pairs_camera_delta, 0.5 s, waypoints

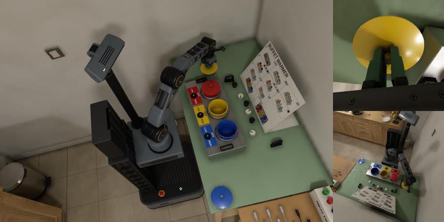R 269 -293 1616, 17 49 86, 54 68 -50, 11. Base. Camera 2240, -17 -49 -86

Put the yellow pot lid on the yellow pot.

position x=-7 y=+37 z=-124 grip=-11 | base forward=+0 left=+0 turn_left=+0.0
